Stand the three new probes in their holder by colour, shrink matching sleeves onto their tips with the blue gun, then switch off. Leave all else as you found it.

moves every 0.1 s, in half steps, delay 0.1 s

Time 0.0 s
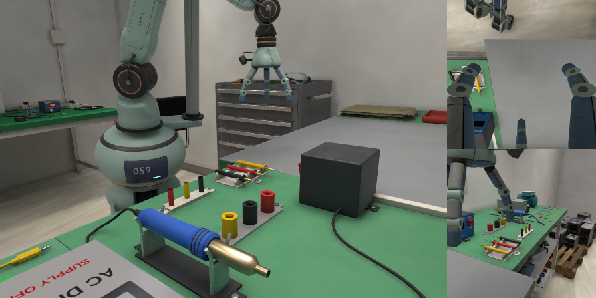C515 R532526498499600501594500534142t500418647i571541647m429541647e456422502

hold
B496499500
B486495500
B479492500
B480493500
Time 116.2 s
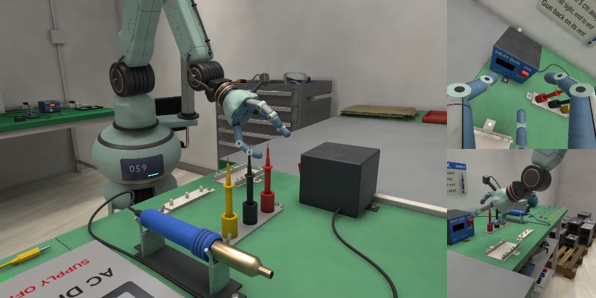C515 R526541422562555443432500427088t500448647i545526647m455526646e453431484

hold
hold
hold
hold
hold
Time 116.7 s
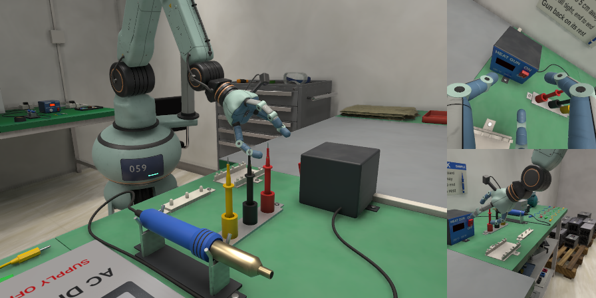C515 R526541422562555443432500427088t500448647i545526647m455526646e453431484

done
